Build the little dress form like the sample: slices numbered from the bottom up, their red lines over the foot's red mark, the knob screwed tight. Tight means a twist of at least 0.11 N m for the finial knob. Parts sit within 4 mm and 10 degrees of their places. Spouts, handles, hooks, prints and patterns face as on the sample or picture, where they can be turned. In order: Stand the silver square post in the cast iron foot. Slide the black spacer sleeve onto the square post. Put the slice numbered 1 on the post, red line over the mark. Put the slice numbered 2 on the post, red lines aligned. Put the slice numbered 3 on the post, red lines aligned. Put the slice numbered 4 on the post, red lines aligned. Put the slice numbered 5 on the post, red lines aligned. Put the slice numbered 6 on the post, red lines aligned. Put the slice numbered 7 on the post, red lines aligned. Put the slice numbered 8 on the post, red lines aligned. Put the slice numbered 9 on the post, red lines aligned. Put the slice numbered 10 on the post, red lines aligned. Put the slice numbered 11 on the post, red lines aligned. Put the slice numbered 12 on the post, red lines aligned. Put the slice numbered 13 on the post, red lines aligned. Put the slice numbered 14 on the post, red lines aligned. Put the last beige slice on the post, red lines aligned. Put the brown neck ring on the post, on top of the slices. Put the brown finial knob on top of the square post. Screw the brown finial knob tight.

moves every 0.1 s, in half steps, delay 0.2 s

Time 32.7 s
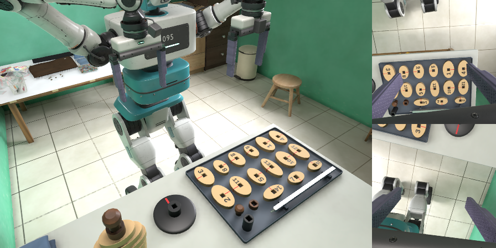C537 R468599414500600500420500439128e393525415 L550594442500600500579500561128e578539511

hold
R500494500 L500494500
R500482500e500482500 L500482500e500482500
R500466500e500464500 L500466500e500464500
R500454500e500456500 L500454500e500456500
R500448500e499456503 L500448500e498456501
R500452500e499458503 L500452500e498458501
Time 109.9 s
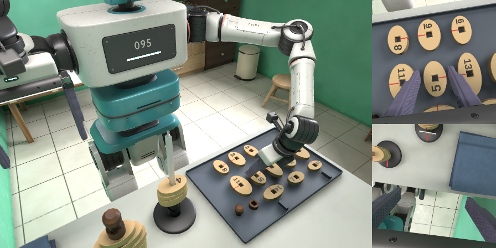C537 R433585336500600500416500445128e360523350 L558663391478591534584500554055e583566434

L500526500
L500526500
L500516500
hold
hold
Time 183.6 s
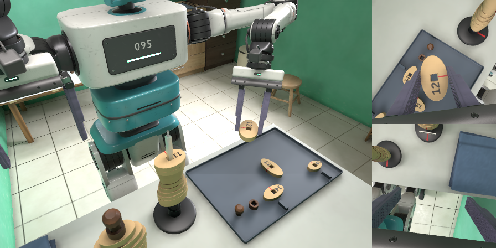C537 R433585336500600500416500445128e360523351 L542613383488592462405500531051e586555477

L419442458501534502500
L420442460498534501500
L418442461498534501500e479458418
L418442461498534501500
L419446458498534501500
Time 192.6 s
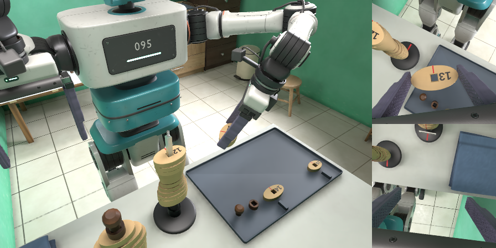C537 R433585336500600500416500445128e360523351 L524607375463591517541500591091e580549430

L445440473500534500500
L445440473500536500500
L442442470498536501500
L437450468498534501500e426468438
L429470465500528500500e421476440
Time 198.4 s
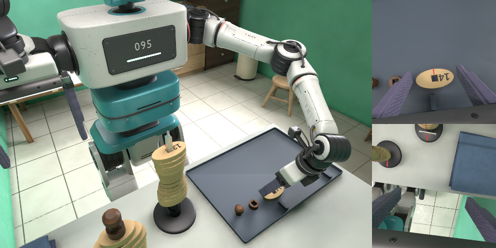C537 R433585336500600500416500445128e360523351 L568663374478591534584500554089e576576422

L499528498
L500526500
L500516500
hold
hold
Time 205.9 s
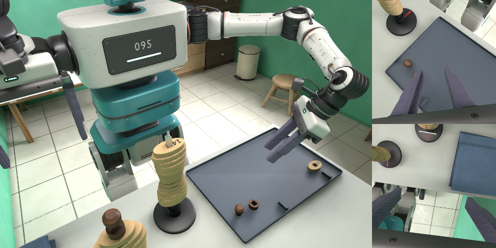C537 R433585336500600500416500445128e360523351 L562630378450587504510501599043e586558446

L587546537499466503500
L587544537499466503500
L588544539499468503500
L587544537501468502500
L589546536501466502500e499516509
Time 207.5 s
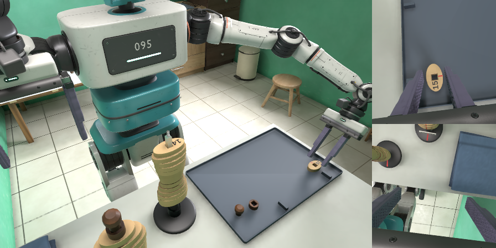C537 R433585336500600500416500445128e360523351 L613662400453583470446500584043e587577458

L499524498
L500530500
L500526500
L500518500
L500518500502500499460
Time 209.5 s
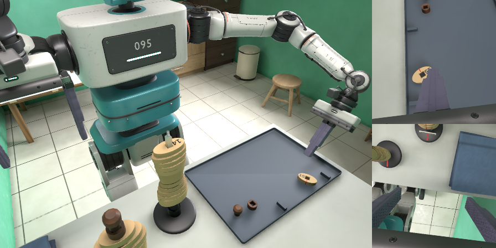C537 R433585336500600500416500445128e360523351 L598649395454583469445501583000e587567473

L414442471
L413442469
L416444470
L416444470e500480489
L414444471
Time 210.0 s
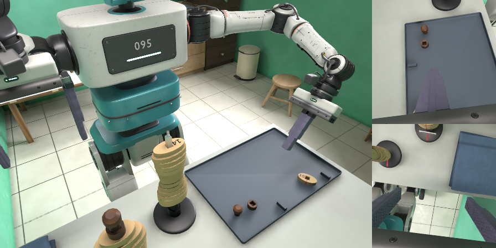C537 R433585336500600500416500445128e360523351 L574633386454583469445501584000e586562478

L416442470
L416442470
L416444470
L414444471
L414442471e500466454
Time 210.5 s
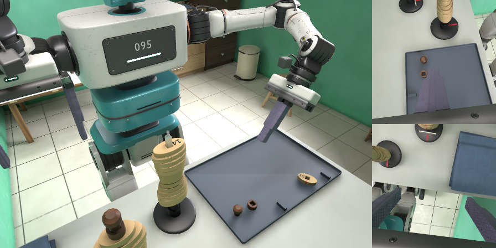C537 R433585336500600500416500445128e360523351 L551617378454583469445500584000e587557473

L416442470e497460447
L417444472
L416444470
L416444470
L416444470
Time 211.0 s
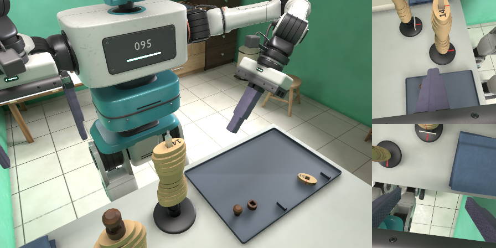C537 R433585336500600500416500445128e360523351 L527601369454583469445500584000e587548460

L416444470e474452437
L413454469501502502500e466450434
L411470470e462458431
L424486473e467470442
L447498481498500501500
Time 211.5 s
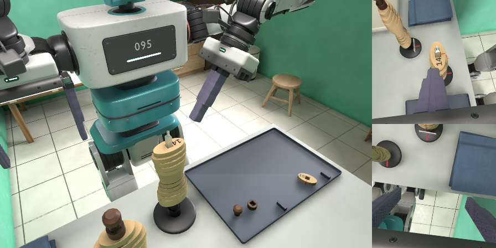C537 R433585336500600500416500445128e360523351 L503586361453583470446500584000e580535441

L469504489
hold
hold
hold
hold
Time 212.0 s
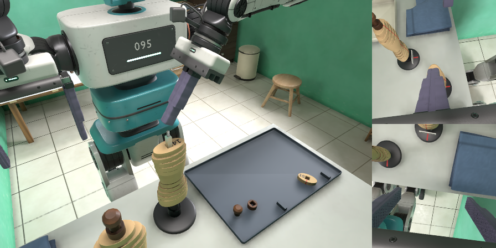C537 R433585336500600500416500445128e360523351 L490585356453583470446500584000e574530431

L507506501500494500540
L517512504500486500540
L533518506502478499540
L544526507504470498540
L549530508504464498527
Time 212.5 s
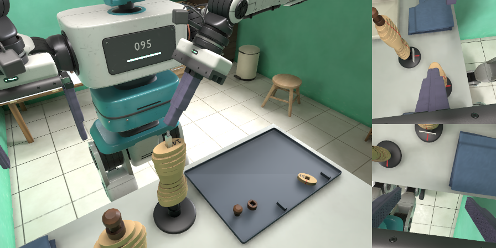C537 R433585336500600500416500445128e360523351 L492586357455583468442500581000e575530433

L550532510502462499500
L550532510503462497500
L551532509503464497500e500484530
L552532511504464498500
L553534512504462498500
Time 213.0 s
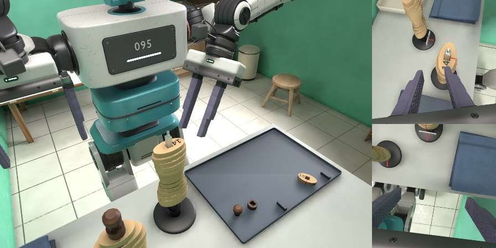C537 R433585336500600500416500445128e360523351 L507595360470585456416499555042e577527445

L556536514504462498500
L559536512504464498500
L562538513504464498500
L565540516504462498500e505506517
L568542517504462498500e507510517
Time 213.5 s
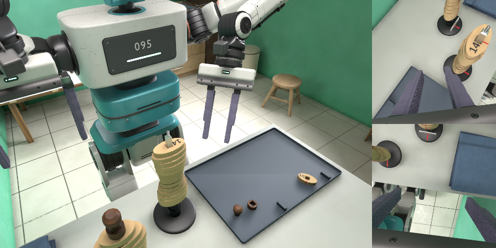C537 R433585336500600500416500445128e360523351 L522605363487586451403498522042e579528451

L572544517504462498500e511518515
L575548518504462498500e518536516
L577550518504464500500e521548519
L580550521504464500500e521556524
L583552522502462499500e518554527
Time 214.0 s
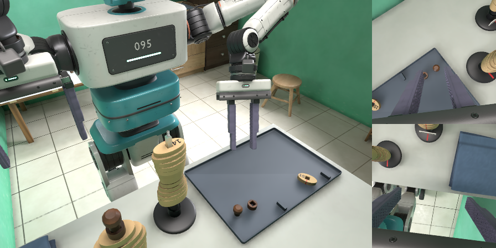C537 R433585336500600500416500445128e360523351 L540616367504588452401499490042e582533455

L585554523502462499500e516558528
L588556524504464500500e512552528
L590558523504462500500
L590558523503462501500e506540519
L591556525503464501500e505544522
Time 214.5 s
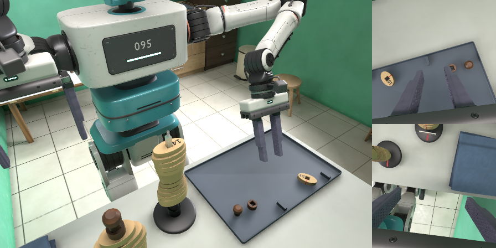C537 R433585336500600500416500445128e360524351 L566633374520590460412499452042e587551464

L591558527503464501500e503534516
L591558525503464501500e501524502
L588558524502464499500e501514493
L579560523502468499500e502518488
L566556518503474501500e502520484
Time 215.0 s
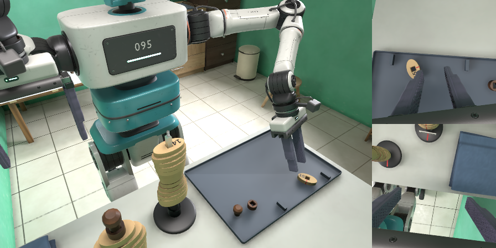C537 R433585336500600500416500445128e360523351 L589648381530591471432499427042e588558467

L540548512501484502500e501516487
L515536505500494500500
L503520501
hold
hold
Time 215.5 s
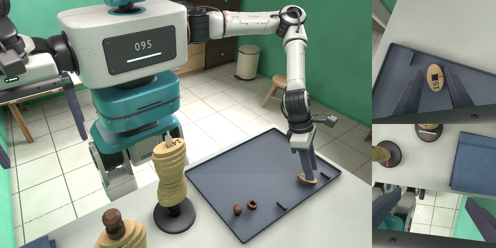C537 R433585336500600500416500445128e360523351 L603662385534592479448500415042e588562464

hold
hold
L500512500
L498524501
Re500498500 L498528501e500520496
L500524500e499522498
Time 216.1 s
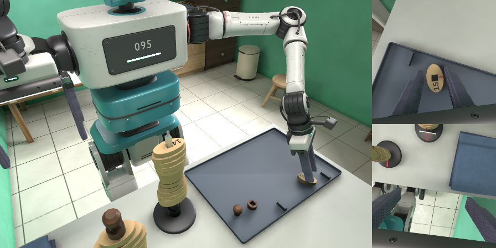C537 R433585336500600500416500445128e360523351 L603664385534591479448500415042e588563463

L501516502
L499504498
hold
L500500500500500500460
L500500500500500500460
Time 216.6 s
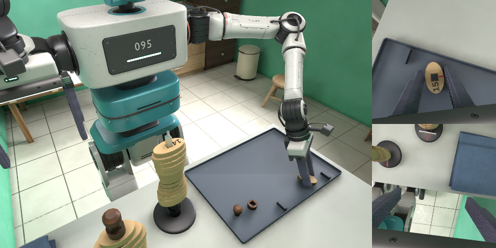C537 R433585336500600500416500445128e360523351 L603669385534591479448500415042e588567462

L500500500500500500460
hold
L500500500500500500462
hold
L500496500
L500482500
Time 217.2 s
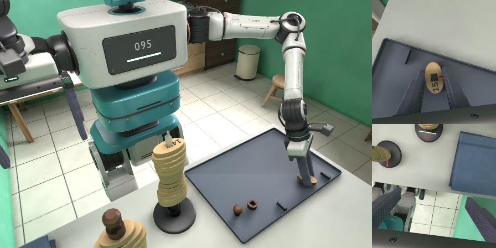C537 R433585336500600500416500445128e360523351 L603669385534591479448500415034e588567462

L497464499500502500500
L481446495500510500500
L461434490500520500500
L444434485500528500500
L432442479500534500500
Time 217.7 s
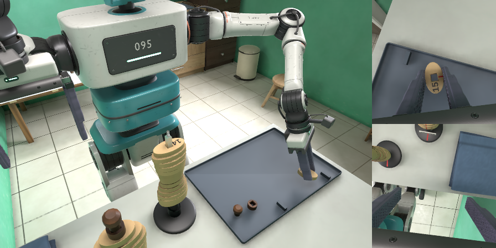C537 R433585336500600500416500445128e360523351 L600659384533591477443500418034e588564465

L428446478500538500500e498478505
L426446479500538500500e498474496
L424446480500538500500e498482496
L424448480501538502500e498482490
L426448479501538502500
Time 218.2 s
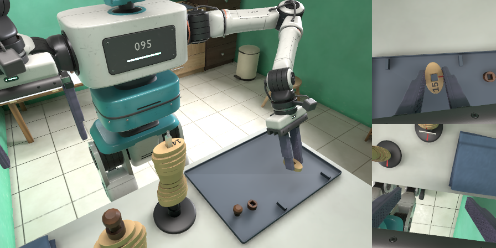C537 R433585336500600500416500445128e360523351 L581643378524591467419500442034e587559469

L426444479500538500500
L427446481500536500500
L427448481501536502500
L426448479501538502500
L429448480500538500500e495468472
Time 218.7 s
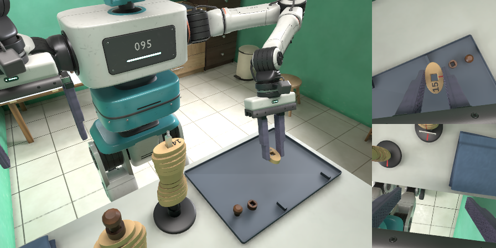C537 R433585336500600500416500445128e360523351 L558626372509591460403500478034e587552464

L429448482500538500500e495468472
L429450482501538502500e493472468
L429450482501538502500e492474466
L429450482498538501500e490474465
L430450484498538501500
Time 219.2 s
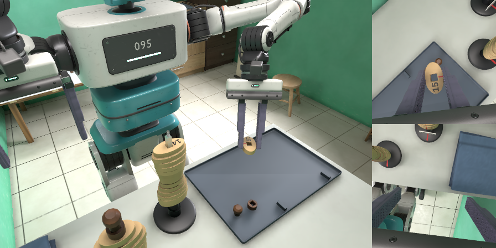C537 R433585336500600500416500445128e360523351 L540613367496592460401500511034e586545457

L433450485500538500500
L433452485501538502500
L433452485501536502500
L433450485500536500500
L433450485500538500500
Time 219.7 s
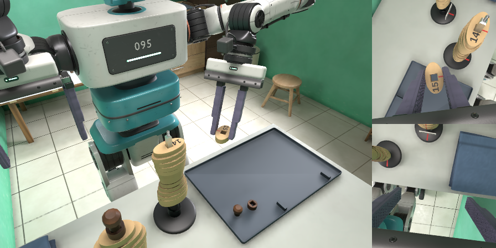C537 R433585336500600500416500445128e360523351 L521599363481591464411500546034e582538446

L431452486498538501500e474478453
L431456486499538503500
L425466482500536500500
L421482481500532500500
L435496484500522500500
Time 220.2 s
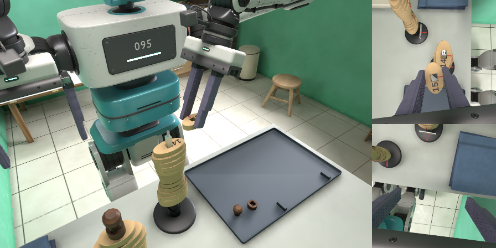C537 R433585336500600500416500445128e360523351 L502586359470591473433500574034e576533432

L457502490499514503500
L479504496
hold
L500500500
hold
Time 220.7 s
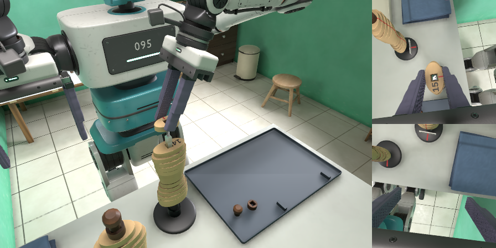C537 R433585336500600500416500445128e360523351 L489586355465591478446500584034e568532420

L500502500
L501510497
L501520497
L502530499
L502536499
L500540500
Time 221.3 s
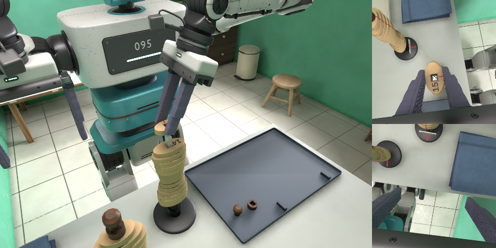C537 R433585336500600500416500445128e360523351 L489589355465591478446500584034e569533419

L500542500e501510497
L500534500
L500522500499500498510
L500512500500500500509
L500504500
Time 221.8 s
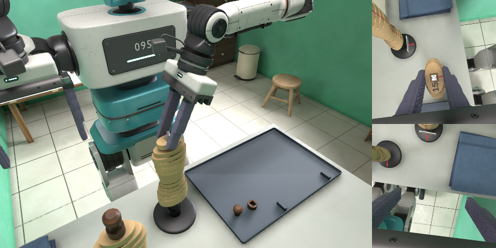C537 R433585336500600500416500445128e360523351 L489599355466591478446500584034e570537419

L502500499500500500500
hold
hold
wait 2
L512492508
L527484517
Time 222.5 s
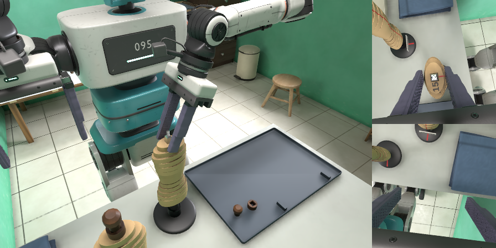C537 R433585336500600500416500445128e360523351 L489600355466591478446500584043e570537418

L550478527500498500500
L571482531500494500500
L582512520500486500500
L583548506502480499492
L582566498502476499500
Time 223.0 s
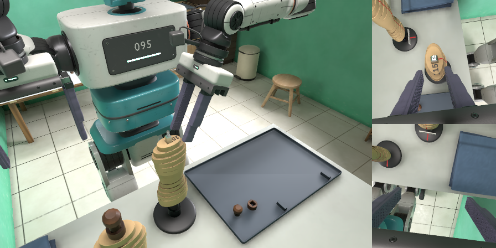C537 R433585336500600500416500445128e360523351 L502596361466591476442500582043e578540432

L580572495500476500500e523530545
L576576494500478500500
L569580495499478498500
L563584495499480498500
L559588497500482500500
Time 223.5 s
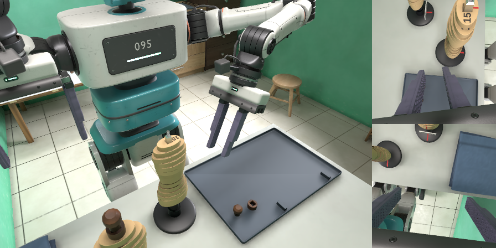C537 R433585336500600500416500445128e360523351 L522613360471591471428499569035e584547442

L555590496500482500500
L552592495499484498500
L550592496499484498500e503534507
L549592497500484500500e502532499
L542586497500486500500e499532498
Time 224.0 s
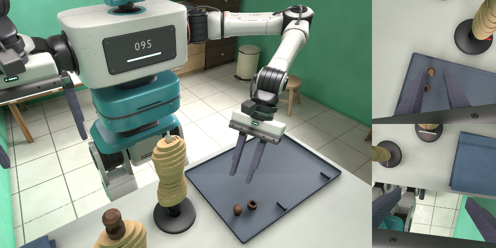C537 R433585336500600500416500445128e360523351 L538638359477591466417500556035e587559448

L532578499499490498500
L519560499499494498500
L508540499
L502520499
hold
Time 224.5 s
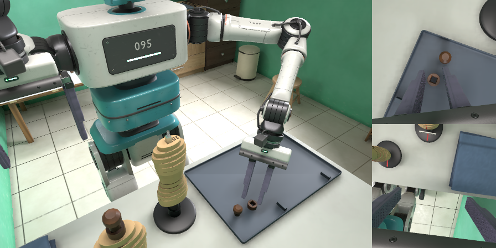C537 R433585336500600500416500445128e360523351 L548660359481591464411500546035e587568447

hold
hold
hold
L503506503
L507512506
L504518505
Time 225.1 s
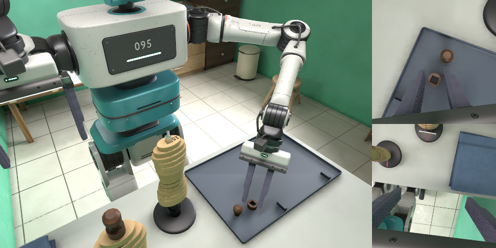C537 R433585336500600500416500445128e360523351 L548663359481591464411500546035e586569446

L501522502
L500522500
L500516500
L500510500
hold
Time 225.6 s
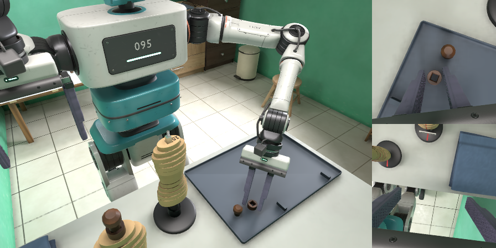C537 R433585336500600500416500445128e360523351 L549668360481591464411500546035e586571446

hold
L500498500500500500465
hold
hold
hold
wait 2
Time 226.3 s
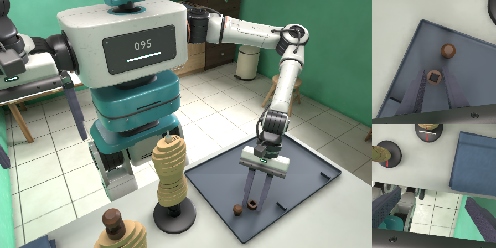C537 R433585336500600500416500445128e360523351 L549669360481591464411500546028e586572446

L500498500
L500486500
L498466501
L491440499
L482418499e505456507
L471406499
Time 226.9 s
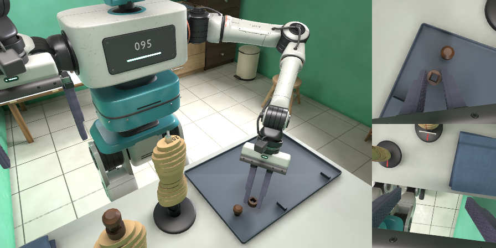C537 R433585336500600500416500445128e360523351 L549661360481591463411500546028e587569448

L462404498
L460404497
L460406497
L457408496
L453410496
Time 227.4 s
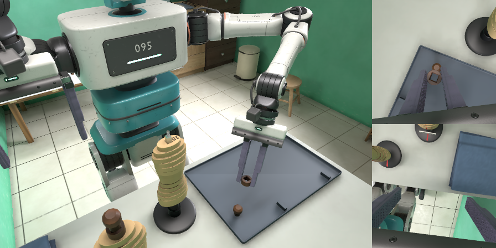C537 R433585336500600500416500445128e360524351 L539634359482591464411500546028e587557448

L448412496500498500500e487450475
L443414494
L439418493
L435422495
L430426495
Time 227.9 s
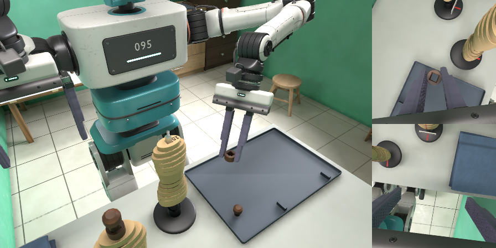C537 R433585336500600500416500445128e360523351 L526612358482591463411501545028e584546443

L426430494
L423430493e461446458
L423434493501500502500e456446458
L422446494
L424462495
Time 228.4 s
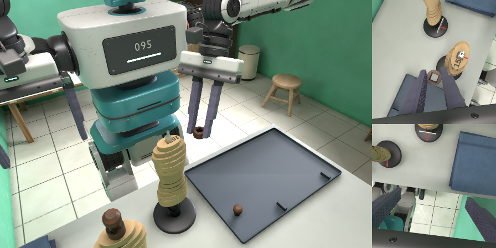C537 R433585336500600500416500445128e360523351 L506592356482591464411501545028e575533431

L441482494
L461498495
L480504498
hold
hold
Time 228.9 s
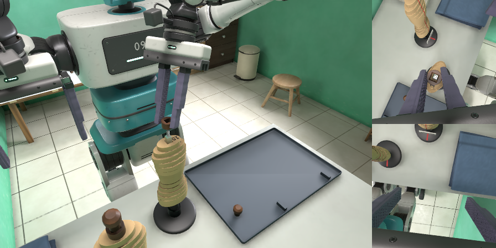C537 R433585336500600500416500445128e360523351 L490585355482591464411500545028e565524421

hold
L504510500500502500500
L504518500
L502526499
L502530499
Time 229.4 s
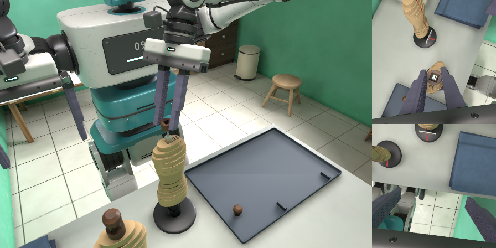C537 R433585336500600500416500445128e360523351 L490587355481591464411500546028e565525421

L500528500
L500526500
L500524500
L500518500500500500510
L500510500500500500507
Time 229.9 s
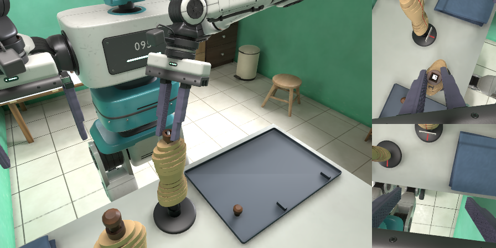C537 R433585336500600500416500445128e360523351 L490594355481591464411500545028e566528419

hold
hold
hold
hold
hold
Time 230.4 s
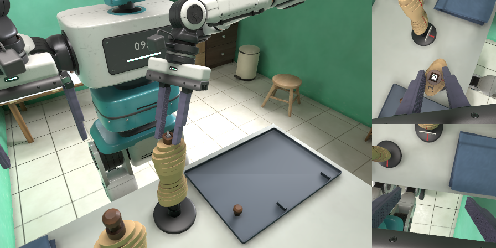C537 R433585336500600500416500445128e360523351 L490596355481591464411500545035e566529419

hold
L507492512
L516482528
L529472544502496499500e522484547
L541468550504490498500e521480556
L545486531507480497500
L544512506512470497500
